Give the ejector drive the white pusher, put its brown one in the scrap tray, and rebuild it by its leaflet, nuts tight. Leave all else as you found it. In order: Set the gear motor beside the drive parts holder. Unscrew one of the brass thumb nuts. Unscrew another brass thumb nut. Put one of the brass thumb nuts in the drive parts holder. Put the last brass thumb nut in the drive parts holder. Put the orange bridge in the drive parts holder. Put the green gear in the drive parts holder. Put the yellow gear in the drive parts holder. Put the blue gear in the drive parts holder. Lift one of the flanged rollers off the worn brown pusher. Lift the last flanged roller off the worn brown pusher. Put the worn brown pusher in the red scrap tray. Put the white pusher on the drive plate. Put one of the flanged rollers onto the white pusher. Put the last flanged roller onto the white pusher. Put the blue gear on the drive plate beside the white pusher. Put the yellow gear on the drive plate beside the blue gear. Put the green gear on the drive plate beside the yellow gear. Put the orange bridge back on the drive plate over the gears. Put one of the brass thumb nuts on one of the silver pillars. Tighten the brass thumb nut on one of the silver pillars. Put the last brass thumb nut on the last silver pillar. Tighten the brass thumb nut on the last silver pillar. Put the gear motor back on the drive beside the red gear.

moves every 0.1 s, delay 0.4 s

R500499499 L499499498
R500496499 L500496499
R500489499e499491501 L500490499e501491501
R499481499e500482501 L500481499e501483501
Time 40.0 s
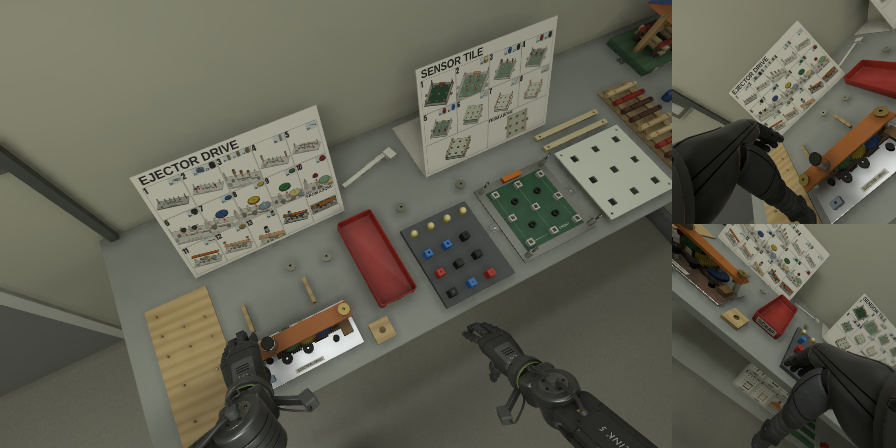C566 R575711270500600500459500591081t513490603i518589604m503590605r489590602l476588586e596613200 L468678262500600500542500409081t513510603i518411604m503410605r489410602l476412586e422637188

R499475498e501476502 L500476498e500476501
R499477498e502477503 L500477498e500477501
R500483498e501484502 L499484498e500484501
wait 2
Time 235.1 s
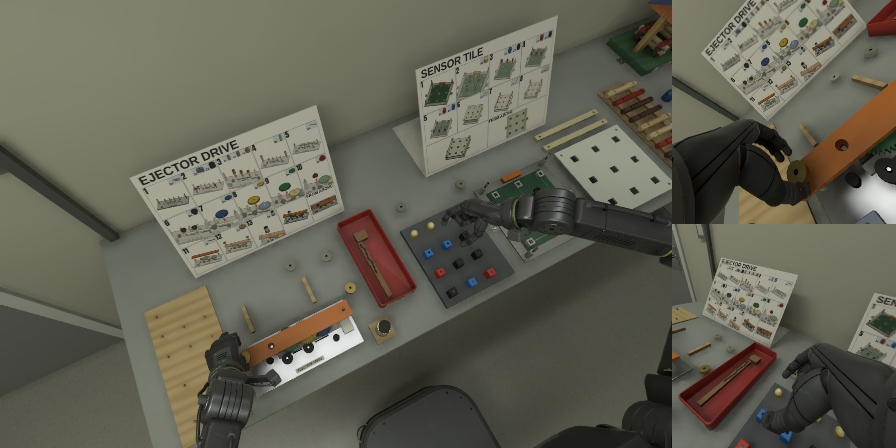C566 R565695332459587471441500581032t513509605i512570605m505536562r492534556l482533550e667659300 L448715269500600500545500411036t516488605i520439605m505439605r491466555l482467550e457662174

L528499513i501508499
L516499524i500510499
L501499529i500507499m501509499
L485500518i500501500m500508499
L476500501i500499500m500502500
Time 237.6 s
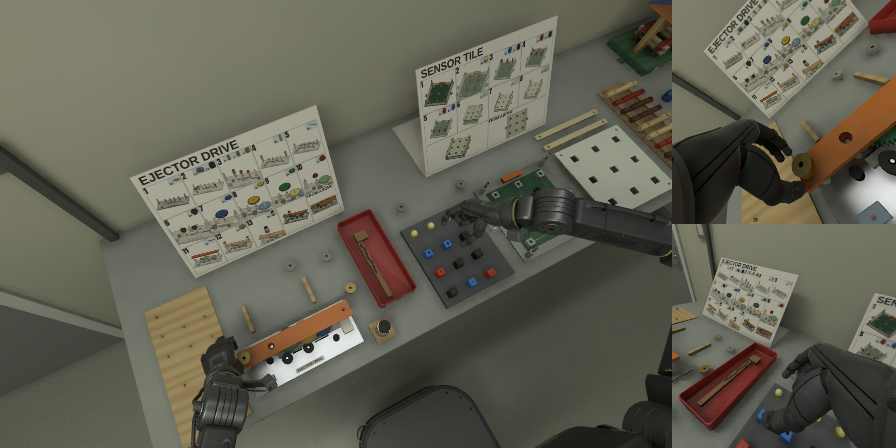C566 R564696332460587471441500581032t513509605i512570605m505536562r492534556l482533550e667659300 L447716267500600500545501411032t513484605i520439605m505439605r491466555l482467550e457663172

L516499523i500510499e494488528
L501499529m501508499e494485535
L485499518i500501500m500507499
L475500501i500498500m500502500
L469499489
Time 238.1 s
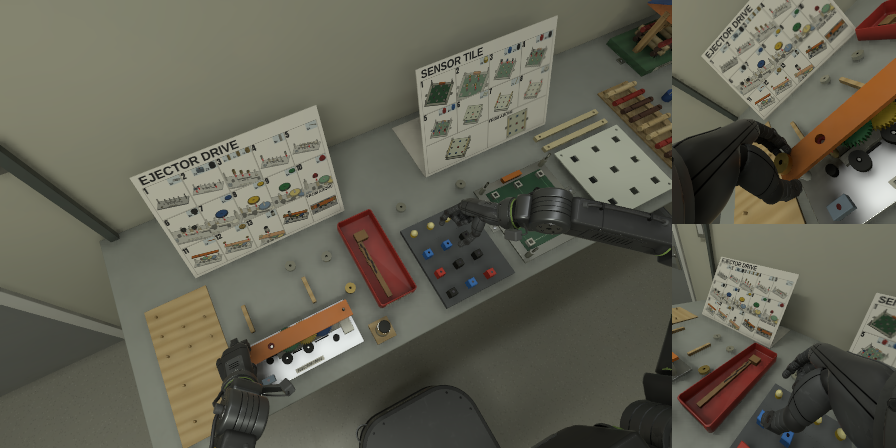C566 R564696332460587471441500581032t513509605i512570605m505536562r492534556l482533550e667659300 L456716268499600501545501411033t512482604i520439605m505434606r491466555l482467550e457663172

L472499482t498499500m500499500
L488500473t492495499
L507501471t492491499
L520500483t498496500
L526498498t500499500
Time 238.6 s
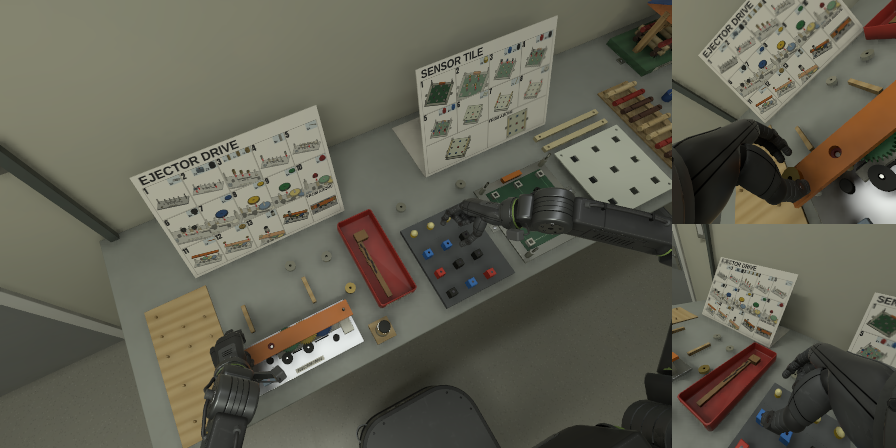C566 R565696332459587471441500581032t513509605i512570605m505536562r492534556l482533550e667659300 L449715270500600500545500411038t518490605i520439605m505440605r491466555l482467550e457662174

L528499507t502501500
L528499513i501508500
L516499524i500511499
L501499529i500508499m501508498
L486499518i500501500m501508499
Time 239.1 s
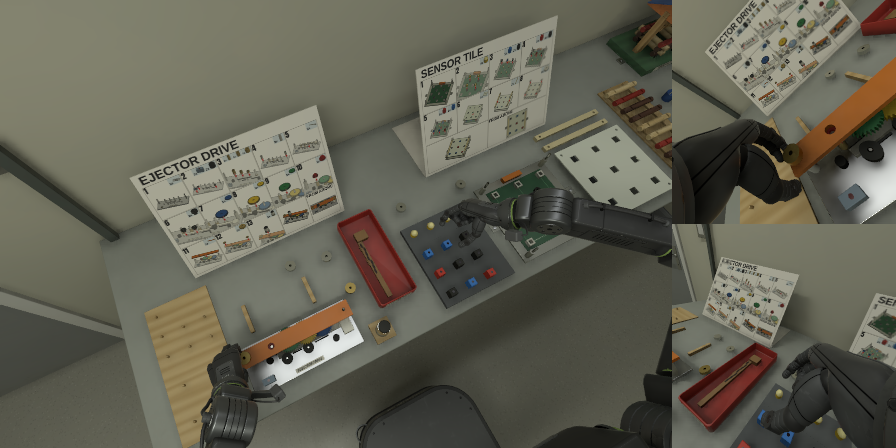C566 R564696332460587471441500581032t513509605i512570605m505536562r492534556l482533550e667659300 L452716265499600501546501411034t511482604i519431606m505439605r491466555l482467550e458664168

L476500501i500498500m500502500
L470500490m500500501
L472499483t498499500
L488499474t492495500m500499500
L506500471t492491499
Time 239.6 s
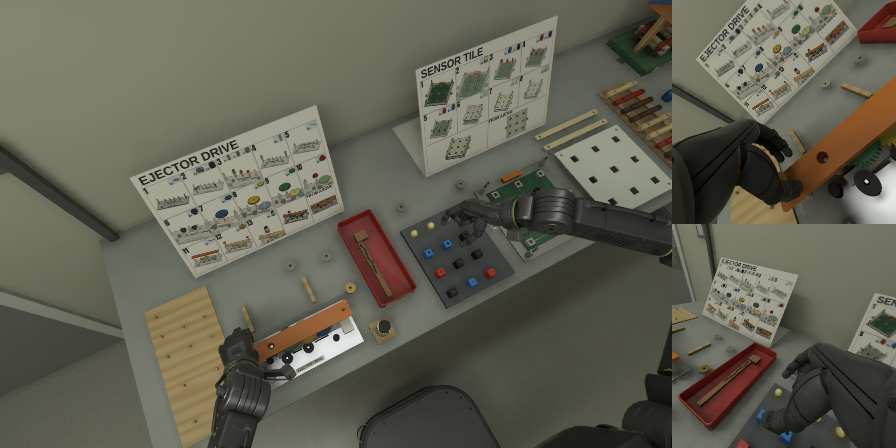C566 R565696333459587471441500581032t513509605i512570605m505536562r492534556l482533550e667659300 L454716273500600500545500411030t513483604i520441605m506440605r491466555l482467550e456661177

L520500483t498496500
L525499498t500499500
L528499507t501501500i500503500e498494512
L526499509t501501500i501508500e497492513
L509499508i501510499
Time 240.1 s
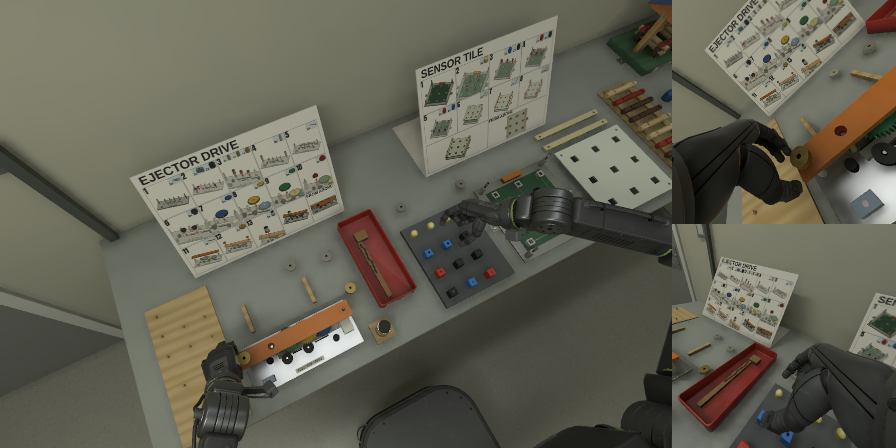C566 R564696332460587470441500581032t513509605i512570605m505536562r492534556l482533550e667659300 L449716264499600501545501411031t511482604i520436605m505439605r491466555l482467550e458665167

L492499507i500508499m501509498
L486499505i500501500m501510498
Lm500508498
L496500501i500498500m500506499
Lm499500500
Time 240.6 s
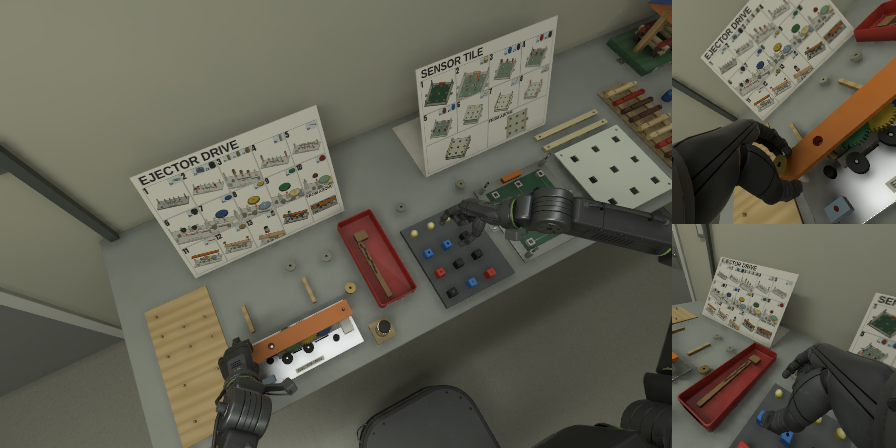C566 R564696333460587471441500581032t513509605i512570605m505536562r492534556l482533550e667659300 L455716267499600501545501411034t512482604i520440605m505433606r491466555l482467550e458663170

Li500499500m500497501
hold
L508500503
L517501508499500500500
L517501515
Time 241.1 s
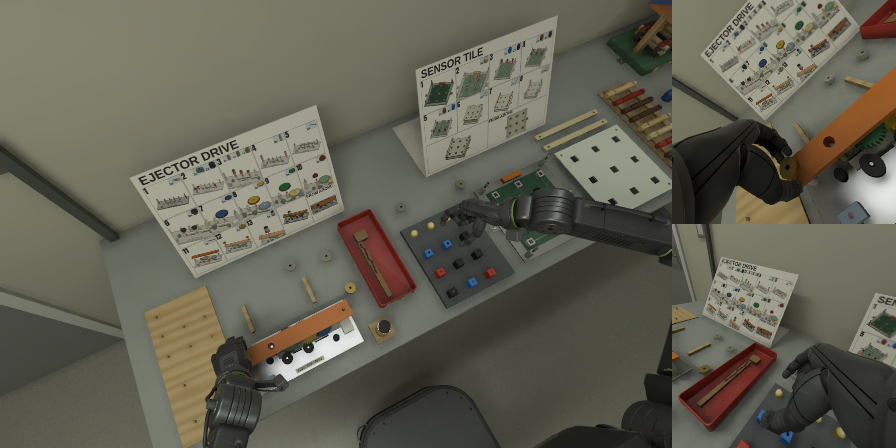C566 R564696332460587471441500581032t513509605i512570605m505536562r492534556l482533550e667659300 L452716268500600500545501411030t512482604i520440605m505441605r491466555l482467550e457662172

L508500519
L493499512
L482499498
L473499487
L468499484
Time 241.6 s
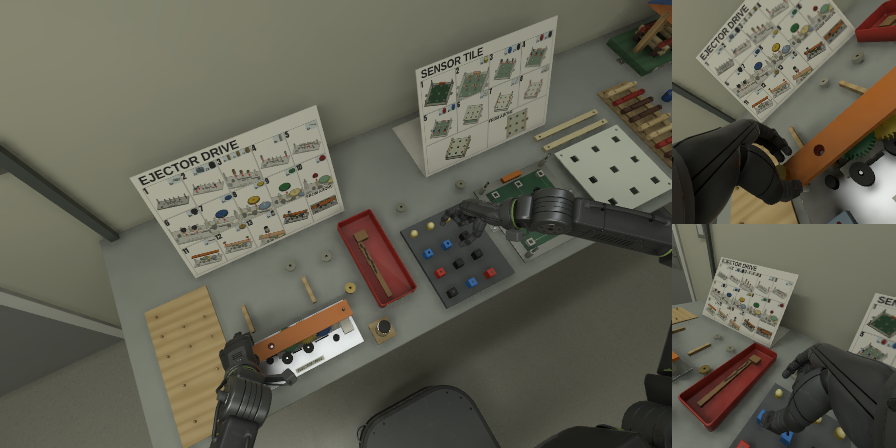C566 R564696332460587471441500581032t513509605i512570605m505536562r492534556l482533550e667659300 L456716272500600499545500411031t512482604i520439605m506439605r491466555l482467550e456661177

L479499477
L496500469
L514501476t494492499
L523500491500501500500t499498500
L527498504
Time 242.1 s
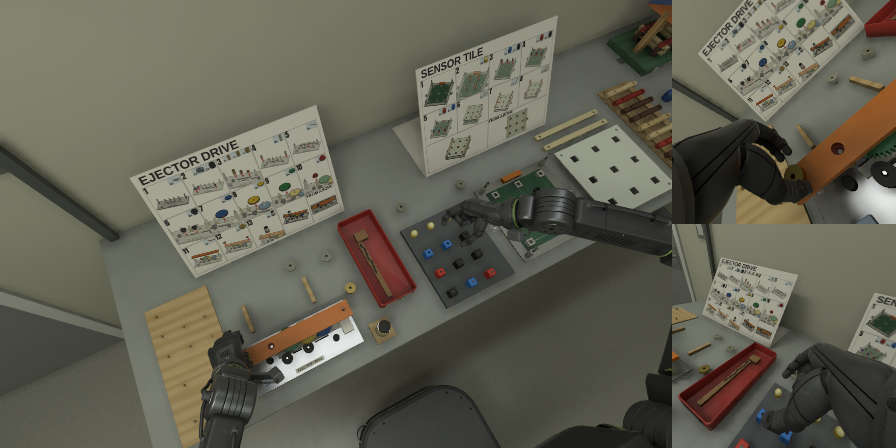C566 R565696332459586471441500581032t513509605i512570605m505536562r492534556l482533550e667659300 L448716269500600499545500411037t516489605i520439605m506439605r491466555l482467550e457662174

L531499509
L522499518i500509499e495491521
L509499529i500509499m501506499e494485536
L492499525i500503500m500509498e495487530
L480500509i500499500m500504499
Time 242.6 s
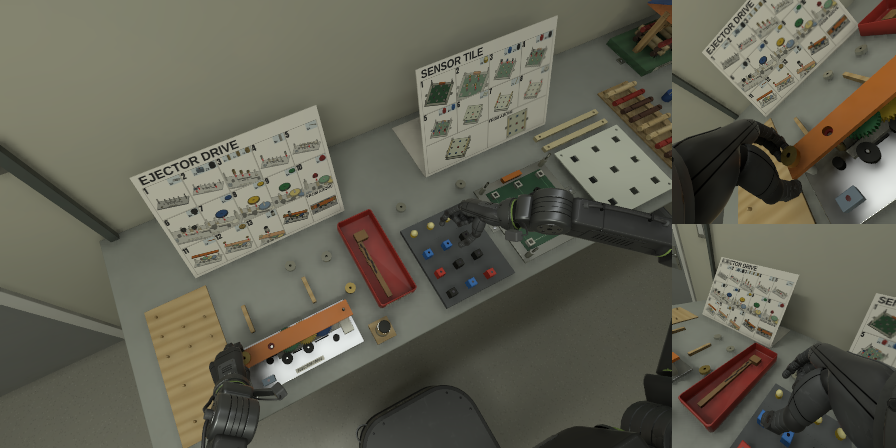C566 R564696332460587471441500581032t513509605i512570605m505536562r492534556l482533550e667659300 L452716265499600500545500411036t512482605i520432606m505436606r491466555l482467550e458664169

L472500494m500501500
L468499486m500499500
L479499478
L497500469t491492499m500499500
L514500476t495493498
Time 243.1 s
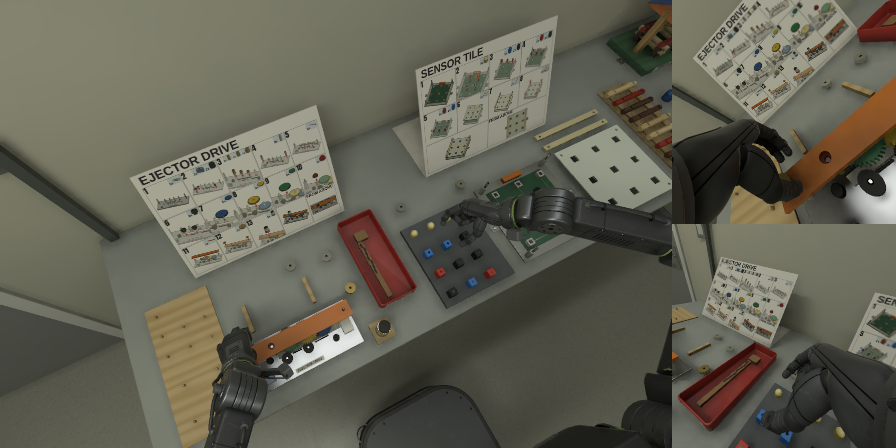C566 R564696333460587470441500581032t513509605i512570605m505536562r492534556l482533550e667659300 L453716273500600499544499410031t515483605i520440605m505440605r491466555l482467550e456660178

L523499491t499498499
L527498504t501500500
L530499509i501505500
L522499518i501509500
L509500529i500510499m501506499
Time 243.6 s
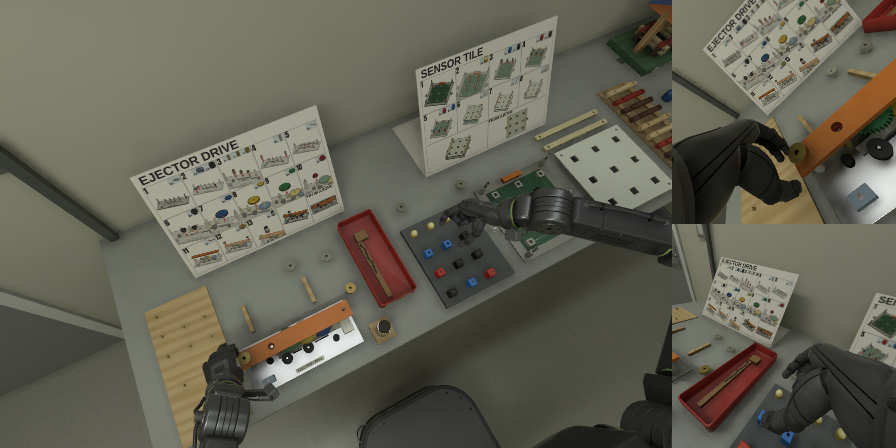C566 R564696332460587470441500581032t513509605i512570605m505536562r492534556l482533550e667659300 L449716264500600500545500411031t511481604i520436605m505439605r491466555l482467550e458664168

L493500525i500503500m501509499
L481500509i500499500
L472500494m500501500
L468499486m500499500
L479499478
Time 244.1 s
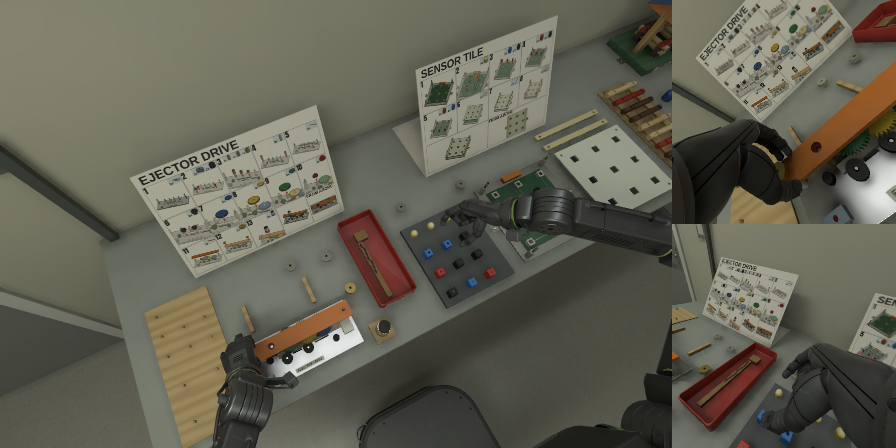C566 R565696332459587471441500581032t513509605i512570605m505536562r492534556l482533550e667659300 L456716272500600499545500411030t512482604i520441605m506439605r491466555l482467550e457661177

L497500469
L514501476t493492499
L523499491t498498500
L527499504t501500500e499495508
L531499510t502501500i501505499e496493514
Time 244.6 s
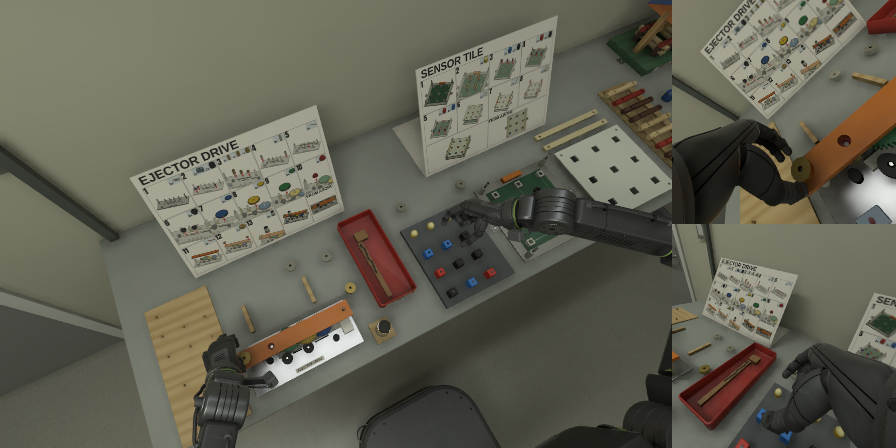C566 R565696332459587471441500581032t513509605i512570605m505536562r492534556l482533550e667659300 L447716268500600499545500411034t514485605i520439605m506439605r491466555l482467550e457662174

L523499518i501510499e495489523
L511499530i500510499m501504499e493487535
L494499526m501509498e495488530
L481499510i499500500m500504499
L472500494i500498500m500501500
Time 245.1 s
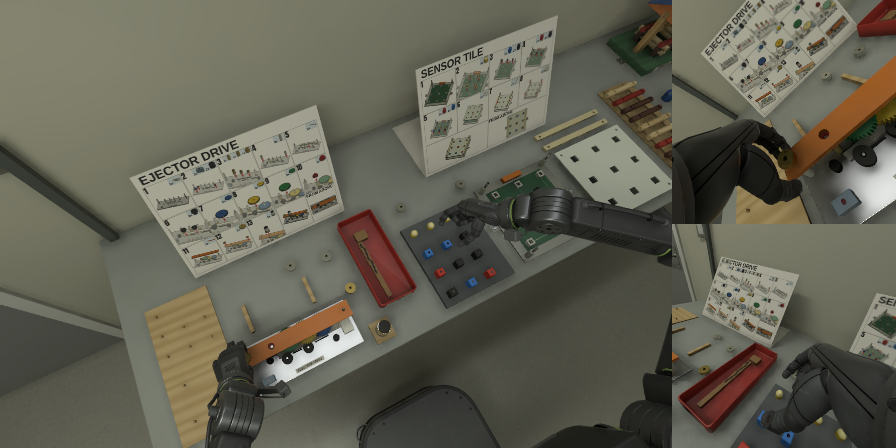C566 R563696332460587471441500581032t513509605i512570605m505536562r492534556l482533550e667659300 L454716266499600500546500411037t513482604i520434606m503432606r491466555l482467550e458663169

L467499486
L479499478t494499500m500499500
L497499469t491494500m500499500
L514500476t492492499
L523500491t498497500
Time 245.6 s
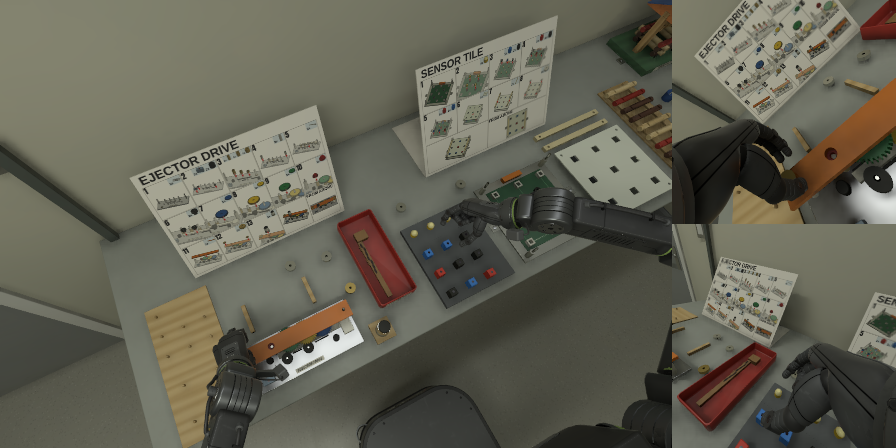C566 R565696333459587471441500581032t513509605i512570605m505536562r492534556l482533550e667659300 L450716271500600499545499410036t522488605i520440605m505440605r491466555l482467550e457661175

L526499504t500499500
L530499509
L519499509t501501500i501509500
L501499509i500511500
L490499507500489500500i500508500m502509499
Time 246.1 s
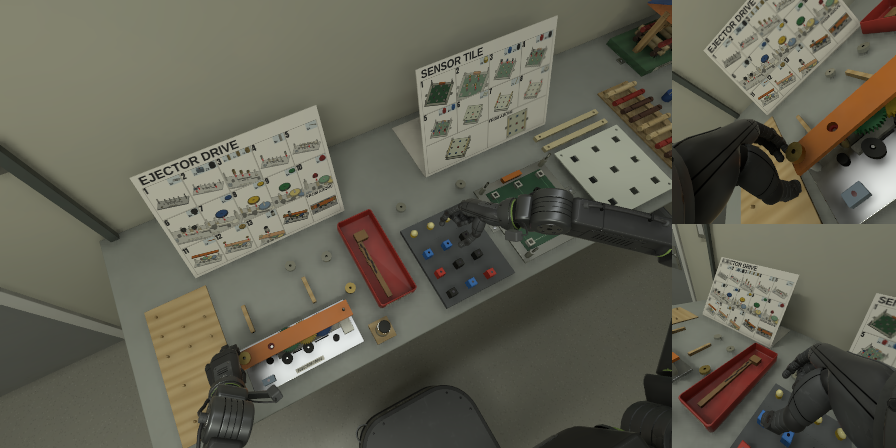C566 R564696332460587471441500581032t513509605i512570605m505536562r492534556l482533550e667659300 L450716264499600500545500411033t511482604i519433605m505439605r491466555l482467550e458664168

L489499504500472500500i500502500m501509499
L494500502500458500500m501506499e495490527
L498500501500451500500i500498499m500503499e496486536
L500499500501460501500m500499500
L500498500501475502500i500498500
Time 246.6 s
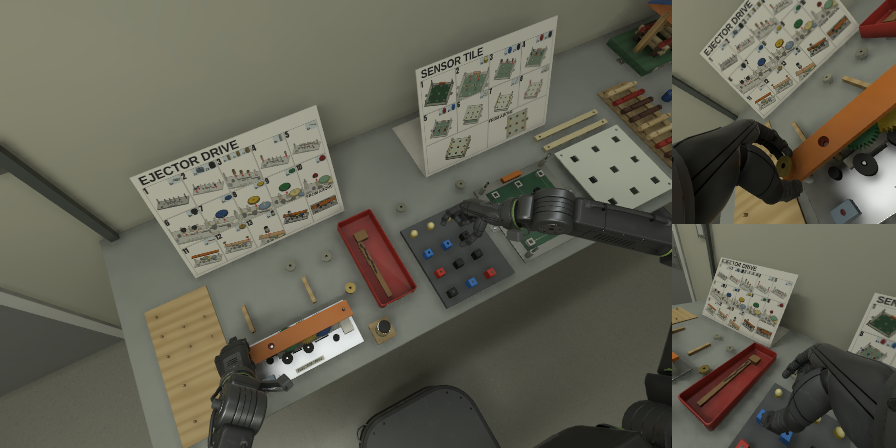C566 R565696332459587471441500581032t513509605i512570605m505536562r492534556l482533550e667659300 L453716268500600499554499416030t512482604i520442606m505439605r491466555l482467550e457662173

Lm500498501
hold
L501499499499499500500
hold
hold
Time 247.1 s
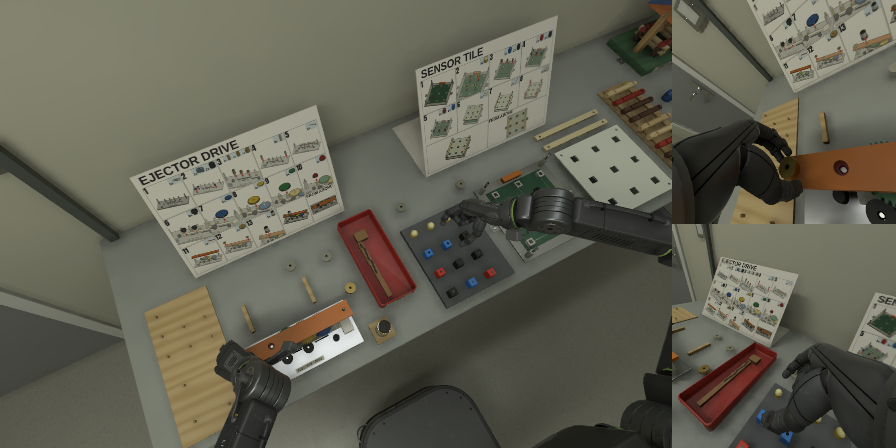C566 R564696333460587470441500581032t513509605i512570605m505536562r492534556l482533550e667659300 L452716268500600500587500450031t512483604i520439605m506440605r491466555l482467550e456659183

hold
L500500499t500496500i500504500m500505500
Lt500495500i500505500m500506500
Lt500495500i500505500m500506500
Lt500496500i500505500m500501499
L501499499t500501500i500505500
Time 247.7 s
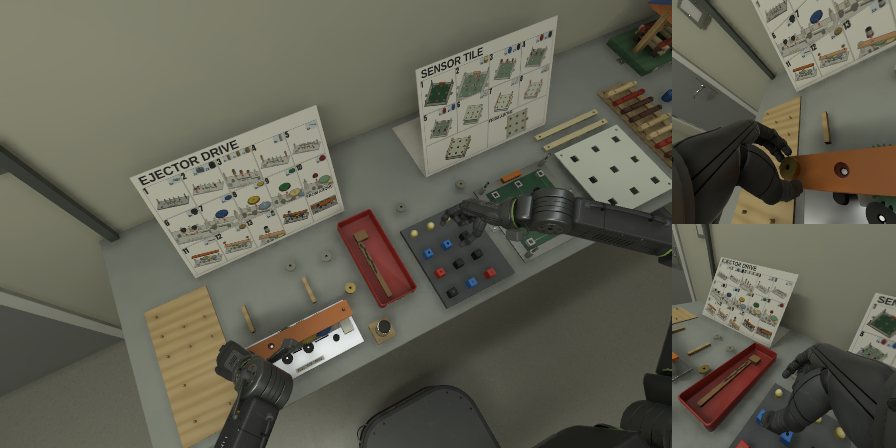C566 R564696332460587471441500581032t513509605i512570605m505536562r492534556l482533550e667659300 L452716268500600499587500451031t512483604i520439605m506439606r491466555l482467550e456658183

Lt501493498i499503499m499505498
Lt502483495i499507498m499511497r500500498l501500498
Lt502482495i499508497
L501499499501504500500t502481494i499510497m500510496r500500497
L501500499501515500500t501481494m500510496l501500498
L501500499501527500500r500500498
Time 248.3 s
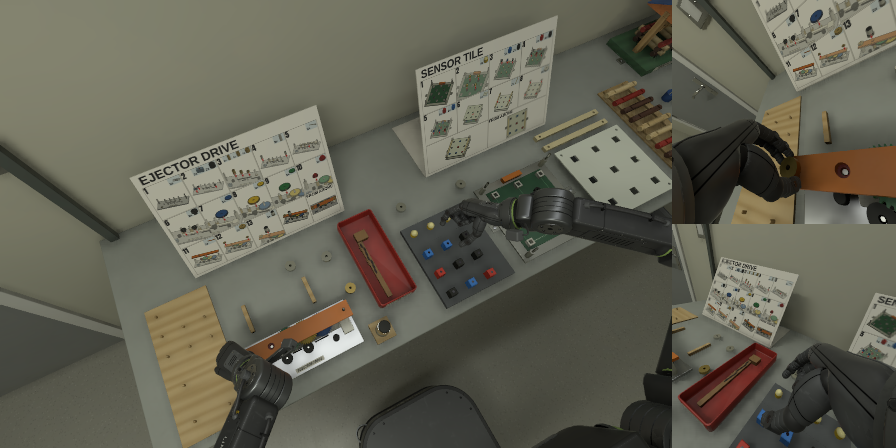C566 R564696332460587471441500581032t513509605i512570605m505536562r492534556l482533550e667659300 L452716268500600499587500451020t513477604i520445605m505445605r491466555l482467549e456658183

L501500499500536500500r500500498l500500498
L501500499500540500500t500479492i498511496m500511495r500500498l500500498
L501500499501541500500t499476491i498513496m500512495r500500498
L501500499501538500500t497474489i498515495m500513494r500500498l500499498
L501499499501527500500r500499498
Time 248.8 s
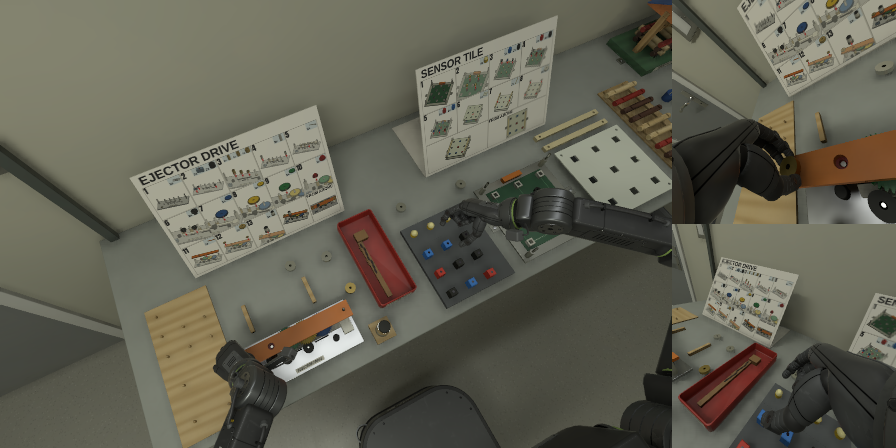C566 R564696332460587471441500581032t513509605i512570605m505536562r492534556l482533550e667659300 L452716268500600500577500436019t515477604i520445605m505445605r492467552l483467546e456660180

Lt495474489m500513495
Lt494474489r500499499l500499499
hold
Lt492474489r500499499
Lt497477491i498514495m500511495
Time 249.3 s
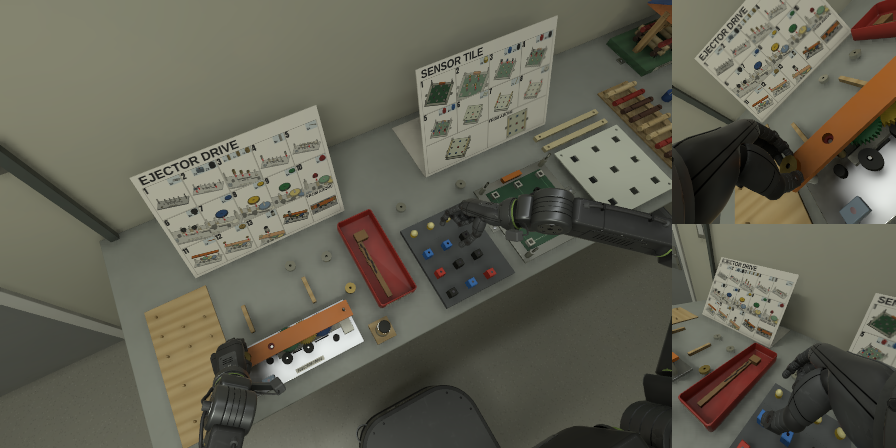C566 R564696332460587471441500581032t513509605i512570605m505536562r492534556l482533550e667659300 L452716268500600500537500407018t519476604i520444605m505446605r492466549l482466544e457663171

Lt496489497i499506498m500505498
Lt500501500i500499500m500499500r500501501
hold
Lt500502500i500499500m500498500
Lt499502500i500498500m500498500
Lt499504500i500496500m500497500
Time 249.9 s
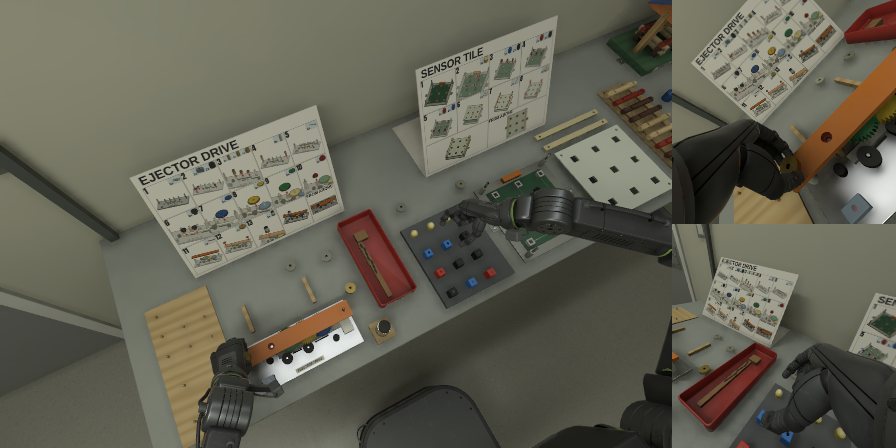C566 R564696332460587471441500581032t513509605i512570605m505536562r492534556l482533550e667659300 L452716268500600500536500407019t519476604i520444605m505446605r492465548l482465543e457663171

Lt497508500i500492500m500490500r500500503l500501503
Lt496508500i500494500m501492500
Lt496505500r500501503l500501505
Lt497502500r500500502
Lt498501500r500500502l501501503
L501499500r500500502
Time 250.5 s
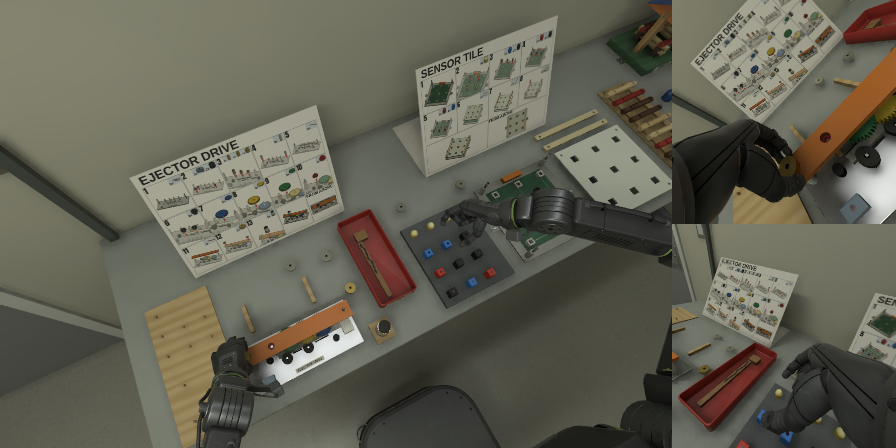C566 R564696332460587471441500581032t513509605i512570605m505536562r492534556l482533550e667659300 L452716268500600500536500407033t517483604i520437606m505438605r492466550l482466544e457663171

L505493503t499500500l500500501
L511484507r500500502l500500501
L524482517500499500500e497485521
L537486527500498500500e495483533
L548493535500497500500e495481546
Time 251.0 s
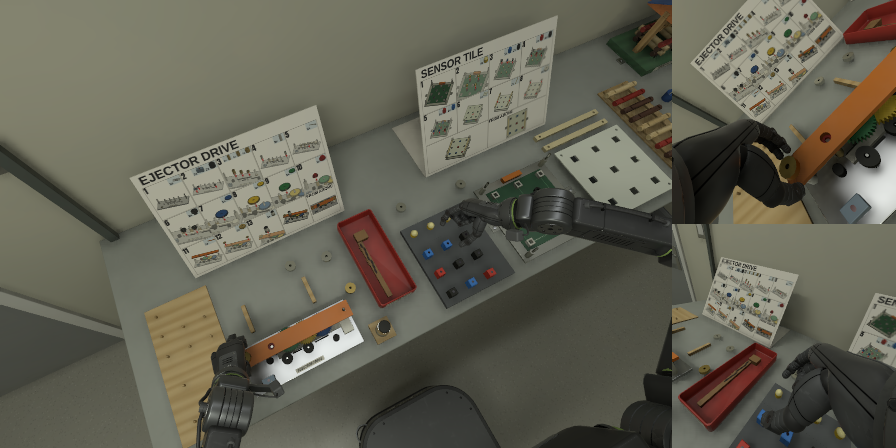C566 R564696332460587471441500581032t513509605i512570605m505536562r492534556l482533550e667659300 L452716268500600500536500407039t514486604i520435605m506435605r492467554l482467549e457663171

L553498540500497500500e497481555
L556499541500497500500e501483562
L556499541501497500500e505483563
L556500541501497499500e510486566
L556500541501497500500e514487566
